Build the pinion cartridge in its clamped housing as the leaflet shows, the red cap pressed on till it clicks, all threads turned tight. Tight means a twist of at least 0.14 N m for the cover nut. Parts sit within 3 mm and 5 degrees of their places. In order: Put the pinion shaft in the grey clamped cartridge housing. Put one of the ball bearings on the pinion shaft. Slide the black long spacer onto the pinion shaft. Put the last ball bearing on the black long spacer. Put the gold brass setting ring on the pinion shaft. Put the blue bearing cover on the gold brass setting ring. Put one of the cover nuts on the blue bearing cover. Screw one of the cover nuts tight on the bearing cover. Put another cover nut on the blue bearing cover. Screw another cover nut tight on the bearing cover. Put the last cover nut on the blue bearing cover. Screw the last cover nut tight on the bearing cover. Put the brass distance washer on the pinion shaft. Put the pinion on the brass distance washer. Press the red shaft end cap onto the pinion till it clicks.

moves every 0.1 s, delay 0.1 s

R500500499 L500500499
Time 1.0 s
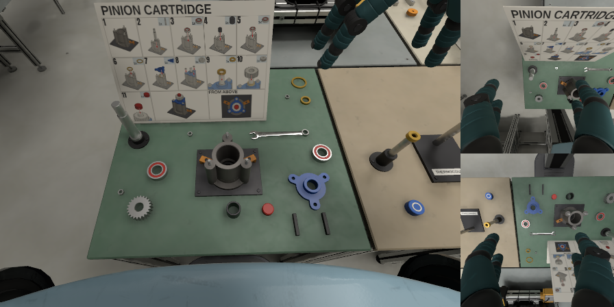C561 R545544309500600500400500498112t519434631i519566631m481566631r481434631e603504262 L440543349500600500600500502112t519566631i519434631m481434631r481566631e414505279

R499500499500500501500
R498500499500499503500
R496500498500498508500e505501494
R493499498501497515500e509503488 L500499498
R489498499502495522500e513505482
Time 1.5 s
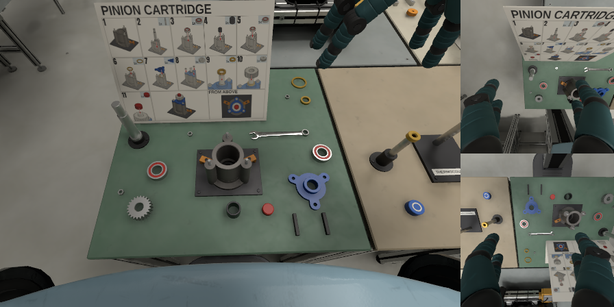C561 R544544309497600499400497497112t519434631i519566631m481566631r481434631e604504262 L440543349500600500600500502112t519566631i519434631m481434631r481566631e414505279

R484494500504494530500e517509478
R480488503507494537500e521513474
R477478508511496545500e525518471
R478466513516498551500e527525469
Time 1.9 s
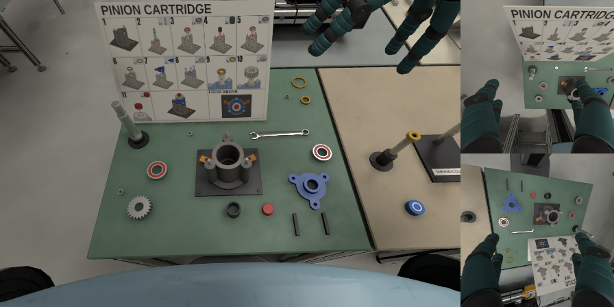C561 R539542310467594502406467490112t519434631i519566631m481566631r481434631e609506255 L440543349500600500600500502112t519566631i519434631m481434631r481566631e414505279

R482452520522502557500e528532469
R491440527526508561500e528540470
R505432535528516563500e527548475
R522432543526524562500e525555482
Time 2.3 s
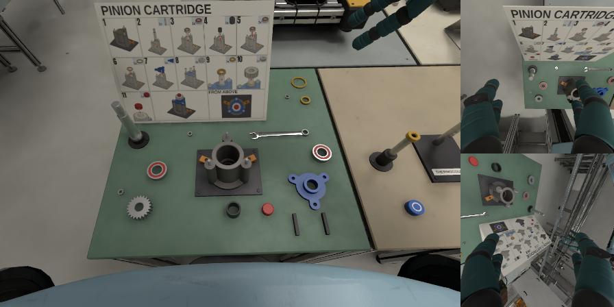C561 R531528316420556519441423478112t519434631i519566631m481566631r481434631e618515245 L440543349500600500600500502112t519566631i519434631m481434631r481566631e413505279

R538442550521533559500e521561492
R548464556512539553500e517563501
R547495559499542543500
R532532557485540530500
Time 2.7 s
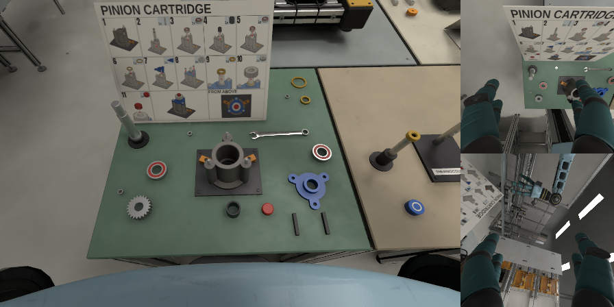C561 R541506332416488552492407465112t519434631i519566631m481566631r481434631e625533240 L440543349500600500600500502112t519566631i519434631m481434631r481566631e413505279

R508566549473535514500
R490589536466528493500
R485598522464520472500e492524537
R494594506465511455500e492506530
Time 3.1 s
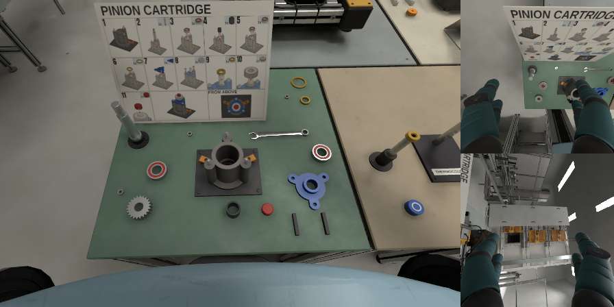C561 R550517350446481582506402481112t519434631i519566631m481566631r481434631e625552250 L440543349500600500600500502112t519566631i519434631m481434631r481566631e413505279

R505586491467500446500e494495522
R513578477466490443500e496491518
R519571463464481444500e495489517
R524561452461476448500e495487515 Le501499502
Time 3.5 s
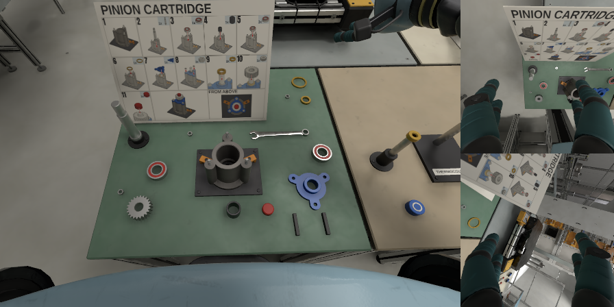C561 R549552351463543583453415523112t519434631i519566631m481566631r481434631e624552257 L440543349500600500600500502112t519566631i519434631m481434631r481566631e414505279

R529549444461473455500e496487513
R530535441462471462500e496487511 Le501499501
R529523442464471469500e496488510 Le502499501
R527512446467472475500e495488509
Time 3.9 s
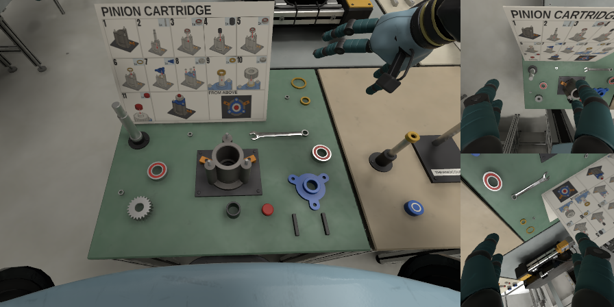C561 R558573334480587546411465528112t519434631i519566631m481566631r481434631e623548259 L440544349500600500600500502112t519566631i519434631m481434631r481566631e413505279

R523504453471475481500e496491509
R519499462476480486500e496492508
R514497472482485490500e498493505
R509497482488490493500
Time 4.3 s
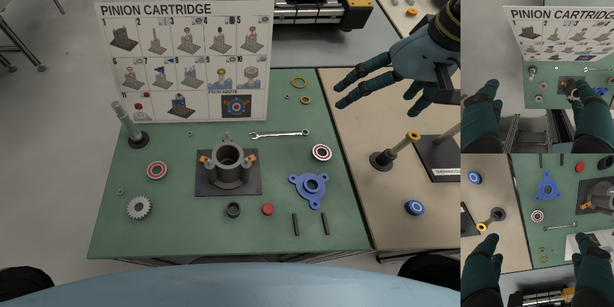C561 R567575317495599511400494505112t519434631i519566631m481566631r481434631e622544261 L440543349500600500600500502112t519566631i519434631m481434631r481566631e414505279

R505498490
hold
hold
hold
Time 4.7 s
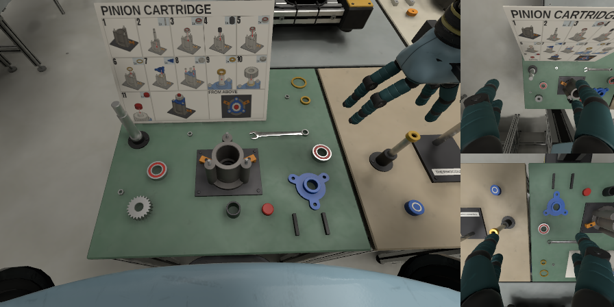C561 R569575312500600500400500497112t519434631i519566631m481566631r481434631e622543261 L440543349500600500600500502112t519566631i519434631m481434631r481566631e414505279

hold
hold
R499499499
hold
R499499498
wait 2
R499499499
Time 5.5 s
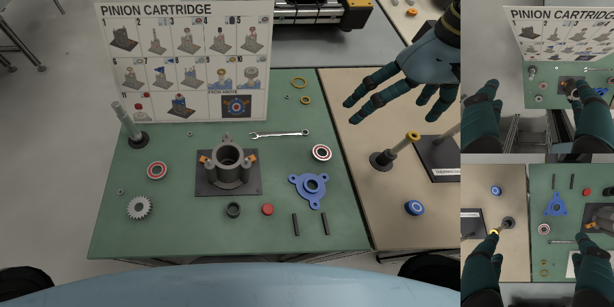C561 R569575312500600500400500497112t519434631i519566631m481566631r481434631e622543261 L440543349500600500600500502112t519566631i519434631m481434631r481566631e414505279

hold
Lt500495500i500505500m500505500r500495500
L499497497t500488500i500512500m500512500r500488500
L498497495t500488500i500512500m500512500r500488500
L497508491t500489500i500511500m500511500r500489500
L495526486t500489500i500511500m500511500r500489500
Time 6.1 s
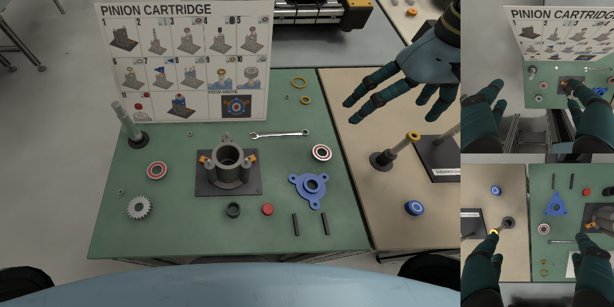C561 R569575312500600500400500497112t519434631i519566631m481566631r481434631e622543261 L440542349500600500600500502096t519556631i519443631m481443631r481557631e413504279

L493547480t500489500i500511500m500511500r500489500e466515490
L492562476t500489500i500511500m500511500r500489500e459524489
L491571473t500489500i500511500m500511500r500489500e456533491
L491574472t500489500i500511500m500511500r500489500e461534491
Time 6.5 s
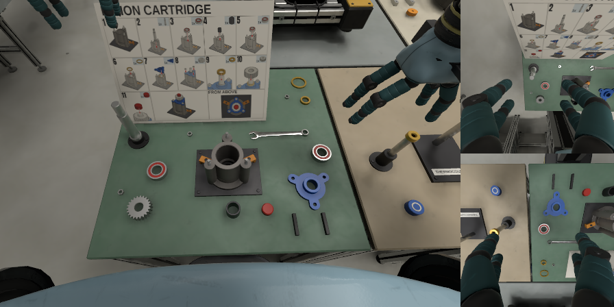C561 R569575312500600500400500497112t519434631i519566631m481566631r481434631e621543262 L439552345500600500600500503074t519544631i519454631m481454631r481546631e404508275

L492573471t500489500i500511500m500511500r500489500e465535491
L493569472t500490500i500512500m500512500r500488500e470535491
L494557476t500495500i500505500m500505500r500495500
L495543482t500496500i500506500m500506500r500494500
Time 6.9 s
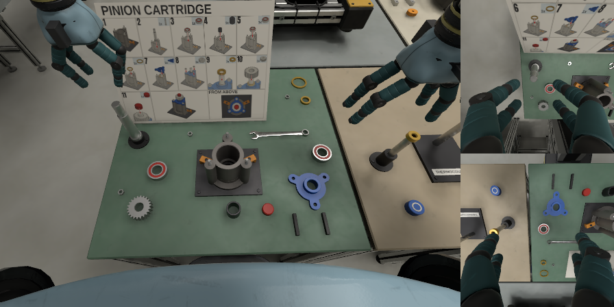C561 R569575312500600500400500497112t519434631i519566631m481566631r481434631e622543262 L436579335500600500600500503046t519530631i519468632m481468632r481532632e392519272

L497525489t500497499i500504499m500504499r500496499
L499512494t500492498i500511497m500511497r500489497
Lt500499500i500502500m500502500r500498500
Lt500502500
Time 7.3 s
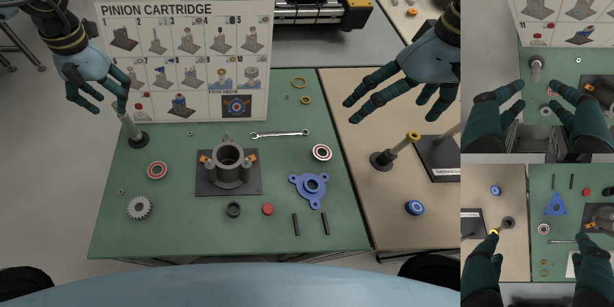C561 R569575312500600500400500497112t519434631i519566631m481566631r481434631e622543262 L435590330500600500600500503034t519524631i519474631m481474631r481526631e388524271

Lt500504501i500497501m500497501r500503501
hold
hold
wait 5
L498506499
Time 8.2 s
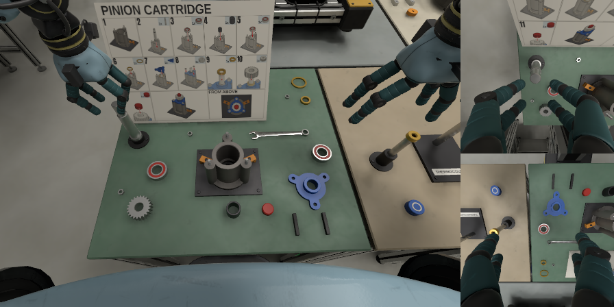C561 R569575312500600500400500497112t519434631i519566631m481566631r481434631e622543262 L435591330500600500600500502036t519526631i519474631m481474631r481526631e388525271

L497512499e496512502
L497519499
L498522499
L499522499
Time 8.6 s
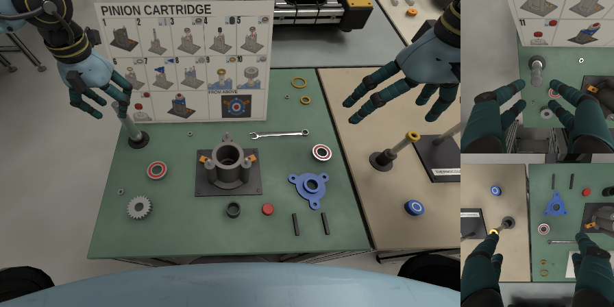C561 R569575312500600500400500497112t519434631i519566631m481566631r481434631e622543262 L434595331500600500600500503036t519526631i519474631m481474631r481526631e387527271

L499519498
L500512498
hold
hold
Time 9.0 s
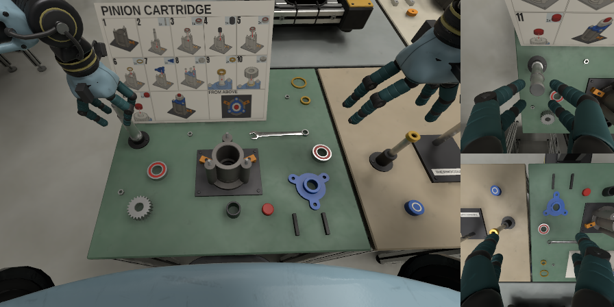C561 R569575312500600500400500497112t519434631i519566631m481566631r481434631e622543262 L434601330500600500600500502036t519526631i519474631m481474631r481526631e387530272

hold
hold
Lt500488500i500512500m500512500r500488500
hold
Lt500488500i500512500m500512500r500488500
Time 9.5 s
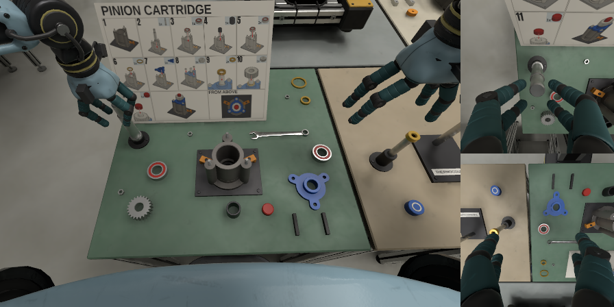C561 R569575312500600500400500497112t519434631i519566631m481566631r481434631e622543262 L434601330500600500600500502026t519521631i519479631m481479631r481521631e386530272

Lt500493498i500510497m500510497r500490497
Lt500485493i500523489m500521489r500479489
Lt500478488i500533480m500529482r500471482
Lt500481490i500529483m500521487r500479487
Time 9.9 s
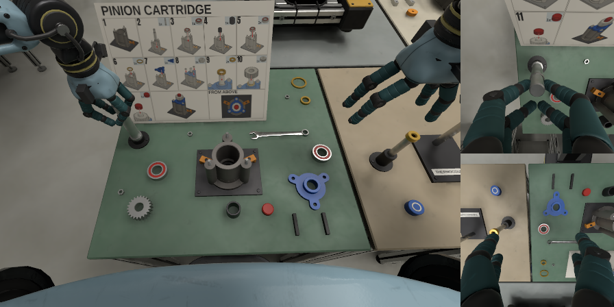C561 R569575312500600500400500497112t519434631i519566631m481566631r481434631e622543262 L434601330500600500600500502014t519515631i519485631m481494627r481506627e386530272

Lt500481491i500530484m500518490r500482490
L500496499
L500491499t500480491i500531483m500520489r500481489
L500485499
L500480499
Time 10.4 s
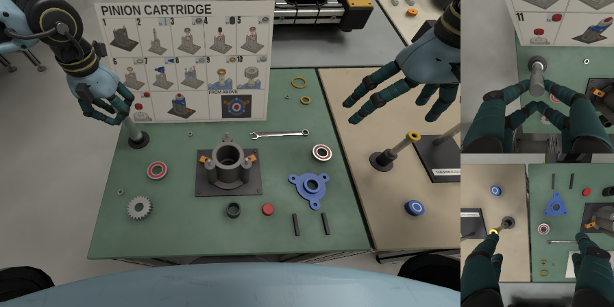C561 R569575312500600500400500497112t519434631i519566631m481566631r481434631e622543261 L434601330500600500600500502013t519514630i519485631m481495627r481505627e387530272

L500477499
L500474499t500481491i500530484m500518489r500482489
L500474499
L500474499t500482492i500529485m500517490r500483490
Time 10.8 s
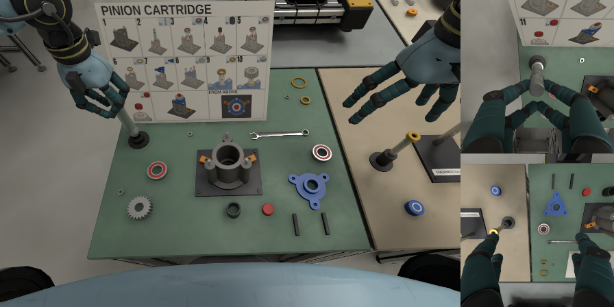C561 R569575312500600500400500497112t519434631i519566631m481566631r481434631e622543261 L434593330500600500600500503013t519514630i519485631m481495627r481506627e386528271

L501479499
hold
L500493499
hold
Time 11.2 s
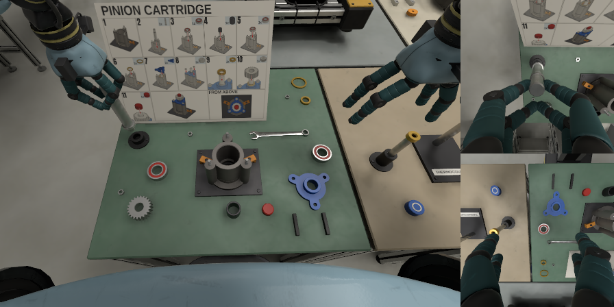C561 R569575312500600500400500497112t519434631i519566631m481566631r481434631e622543261 L434588330500600500600500502013t519514630i519485631m481495627r481506627e387527270

hold
Li500528485m500516491r500484491
L501497498
L507493496t500483492
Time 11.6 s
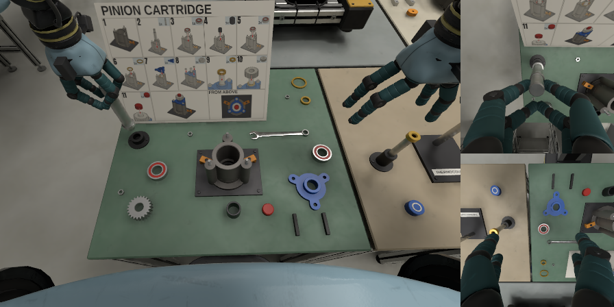C561 R569575312500600500400500497112t519434631i519566631m481566631r481434631e622543261 L434587330500600500600500502013t519514630i519485631m481495627r481506627e387527270

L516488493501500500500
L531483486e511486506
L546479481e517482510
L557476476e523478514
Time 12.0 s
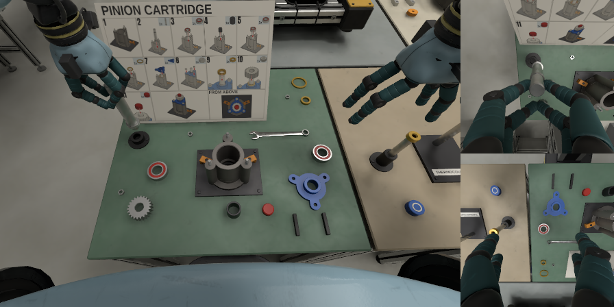C561 R569575312500600500400500497112t519434631i519566631m481566631r481434631e622543261 L438585329500600500600500503013t519514630i519485631m481495627r481506627e388525271

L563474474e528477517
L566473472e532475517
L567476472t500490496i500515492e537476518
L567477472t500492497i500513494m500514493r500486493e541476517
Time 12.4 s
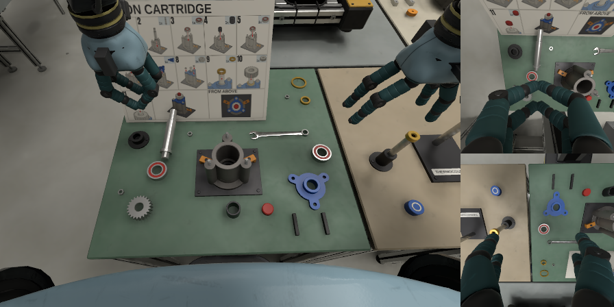C561 R569575312500600500400500497112t519434631i519566631m481566631r481434631e622543262 L460576320499600501600501503000t518507627i519496627m481495627r481506627e396517276

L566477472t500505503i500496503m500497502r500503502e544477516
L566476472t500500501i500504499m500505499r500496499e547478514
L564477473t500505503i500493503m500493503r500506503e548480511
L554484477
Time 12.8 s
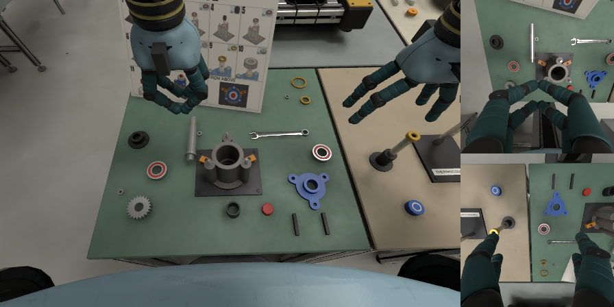C561 R569575312500600500400500497112t519434631i519566631m481566631r481434631e622543262 L482568311499600501600501502000t518509629i519495628m481494629r481507629e410509281

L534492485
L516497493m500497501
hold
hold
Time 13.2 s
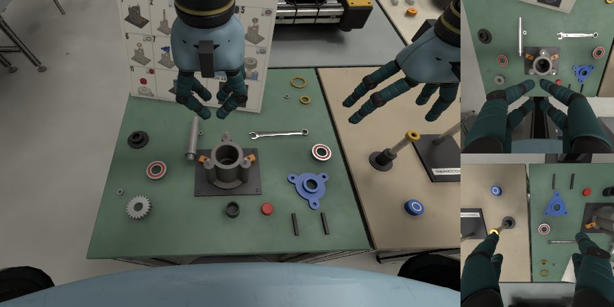C561 R569575312500600500400500497112t519434631i519566631m481566631r481434631e621543262 L493565307499600500600501503007t518512631i519489631m481488631r481512631e420505283

hold
hold
L494508506t500511500i500489500m500489500r500511500
L486518516499501500500t500518500i500482500m500482500r500518500
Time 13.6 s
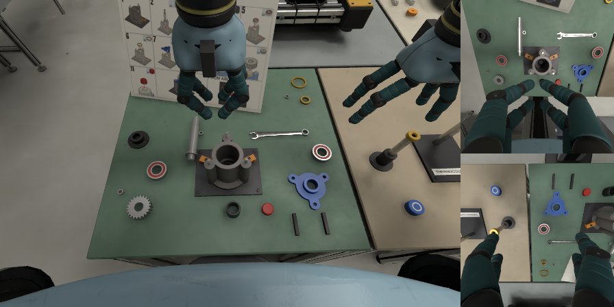C561 R569575312500600500400500497112t519434631i519566631m481566631r481434631e621543262 L494565307500600500600500502008t518512631i519488631m481488631r481512631e421505283

L475532530i500483500
L467543540498502500500
L464552545498502500500
L464559544r500502500e488532515
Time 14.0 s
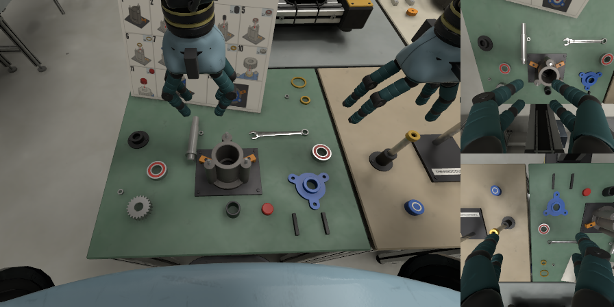C561 R569575312500600500400500497112t519434631i519566631m481566631r481434631e621543262 L486575317500600498600500501042t518529631i519471631m481471631r481529631e417510286

L467566539499502500500e492532515
L472572532
L480577523
L486577514501501500500
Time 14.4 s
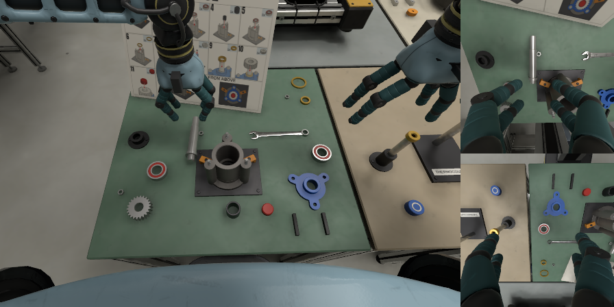C561 R569575312500600500400500497112t519434631i519566631m481566631r481434631e622543262 L477594329500600496600500499044t518530631i519470631m481470631r481530631e414521291

L492566507
L496549502
L499529499
hold
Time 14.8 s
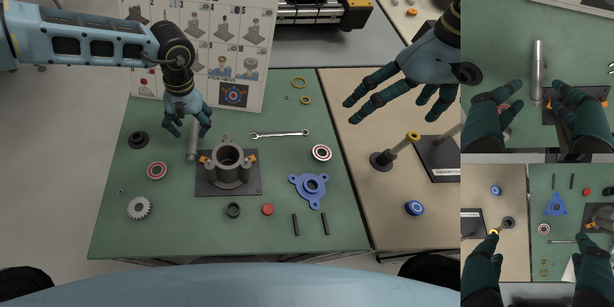C561 R569575312500600500400500497112t519434631i519566631m481566631r481434631e622543261 L474618333500600495600500498044t518530631i519470631m481470631r481530631e415532295

hold
hold
hold
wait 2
L499507500
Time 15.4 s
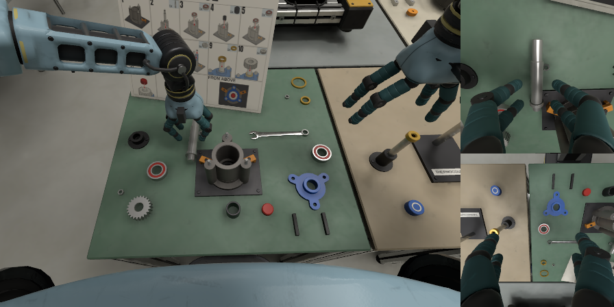C561 R569575312500600500400500497112t519434631i519566631m481566631r481434631e622543261 L474620332500600496600500498044t518530631i519470631m481470631r481530631e416534296

L499515500
L499521500
L499522500e507508504
L499520500e505508503
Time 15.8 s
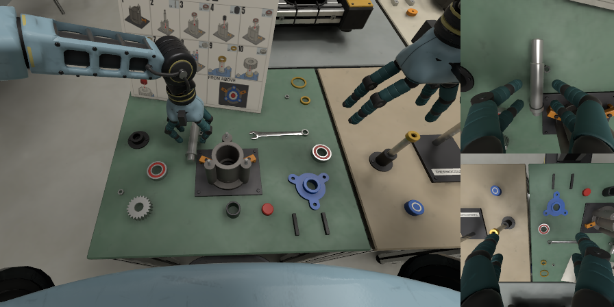C561 R569575312500600500400500497112t519434631i519566631m481566631r481434631e622543262 L474623333500600496600500498044t518530631i519470631m481470631r481530631e416536296

L499516499
L499510499
hold
hold
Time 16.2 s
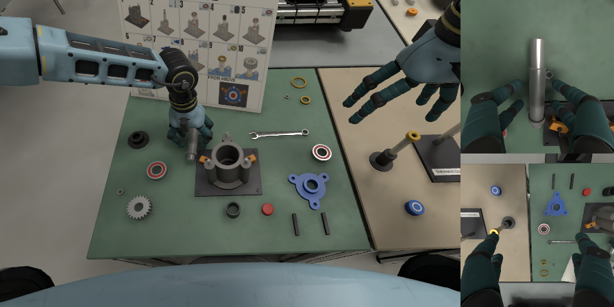C561 R569575312500600500400500497112t519434631i519566631m481566631r481434631e622543262 L474630333500600496600500498044t518530631i519470631m481470631r481530631e418538297

hold
hold
Lt500488500i500512500m500512500r500488500
hold
Lt500488500i500512500m500512500r500488500
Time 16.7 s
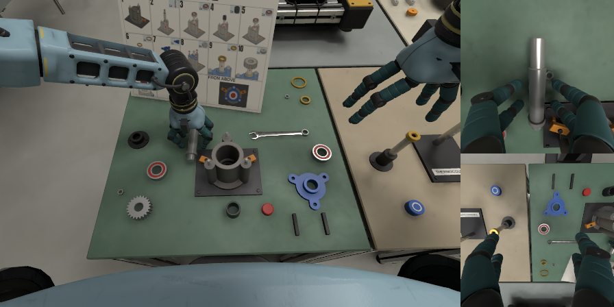C561 R569575312500600500400500497112t519434631i519566631m481566631r481434631e622543262 L474630333500600496600500498040t518528631i519471631m481472631r481528631e418538297

Li500511500m500511500r500489500
Lt500499500i500502500m500501500r500495500
Lt500490496i500514495m500514495r500487495
Lt500480491i500528486m500528486r500473486
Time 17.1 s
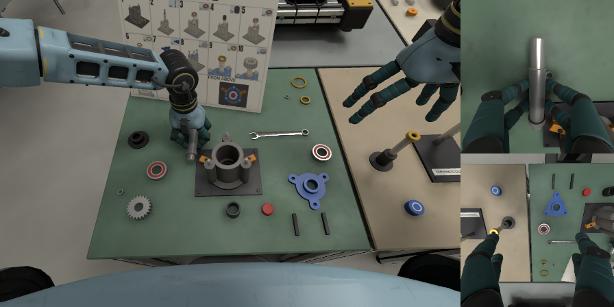C561 R569575312500600500400500497112t519434631i519566631m481566631r481434631e622543262 L474630333500600496600500498022t518519632i519481632m481481632r481518632e418538297

Lt500473485i500538476m500538476r500463476
Lt500475487i500537477r500464478
hold
Lr500466479
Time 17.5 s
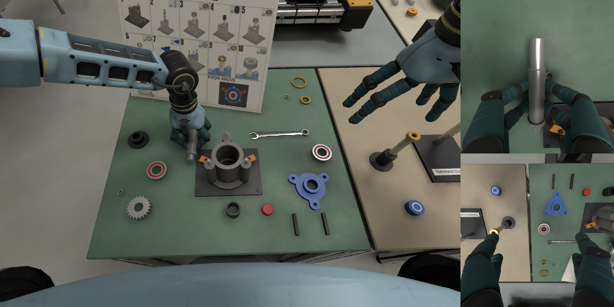C561 R569575312500600500400500497112t519434631i519566631m481566631r481434631e622543261 L474630333500600496600500498018t518516630i519482631m481482631r481516631e418538297

hold
L499496499
L499491499
L499483499
L499474499
L499468499
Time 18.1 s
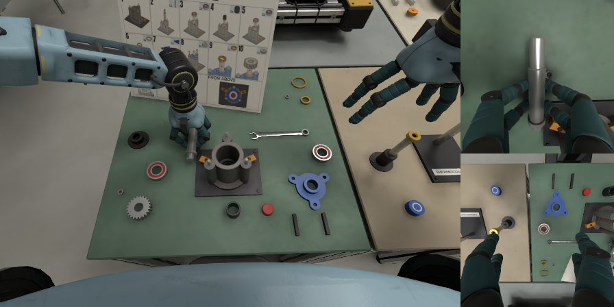C561 R569575312500600500400500497112t519434631i519566631m481566631r481434631e622543261 L474629333500600496600500498018t518516630i519482631m481482631r481516631e417537297

L500467499
L500474499
L500484499
hold
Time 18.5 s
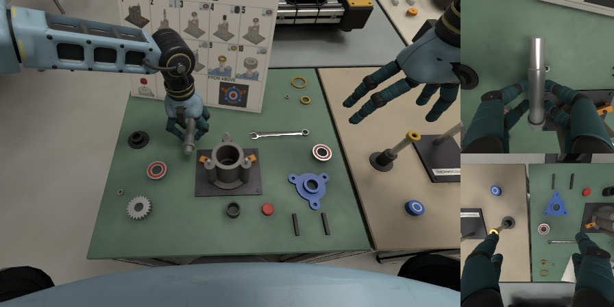C561 R569575312500600500400500497112t519434631i519566631m481566631r481434631e622543261 L474619333500600497600500498018t518516630i519482631m481482631r481516631e415533295

hold
hold
hold
L497494499501501499500
L495491498503501497500
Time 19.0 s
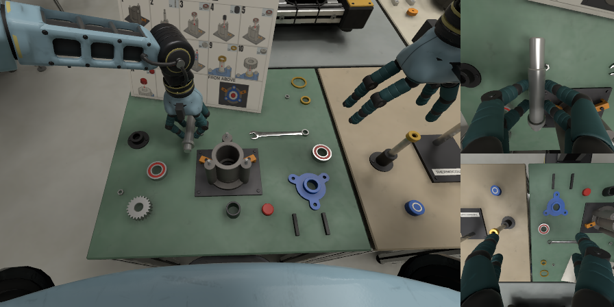C561 R569575312500600500400500497112t519434631i519566631m481566631r481434631e622543261 L474618333500600496600500498018t518516630i519482631m481482631r481516631e415532295

L491486498505502493500
L487484498507503490500
L481481499509505488500
L478481499511506486500
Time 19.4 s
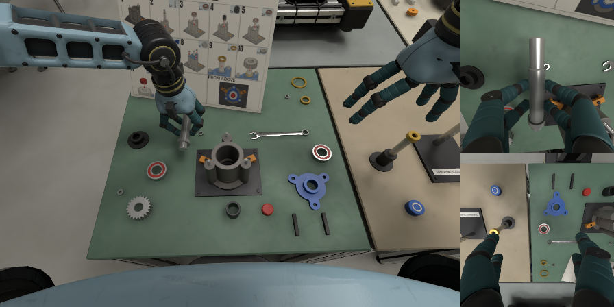C561 R569575312500600500400500497112t519434631i519566631m481566631r481434631e622543261 L471614333508600502600492495018t518516630i519482631m481482631r481516631e409531292

L476481498512506484500t500477489i500537476
L476483498513506484500e455507463
L476485498514505484500e457511460
L477487498515505485500e462512459
